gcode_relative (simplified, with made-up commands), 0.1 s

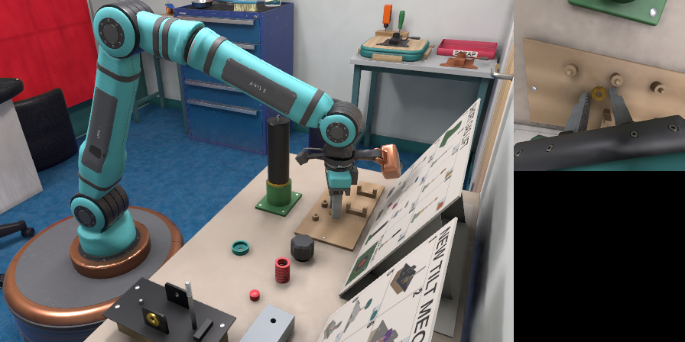R 797 -126 22, 0 0 -100, -13 99 0, 32. Camera 781 -970 606, -18 85 -50, 98 19 -3

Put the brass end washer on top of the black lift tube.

G91 G1 X-0.1 Y0.3 Z-0.9
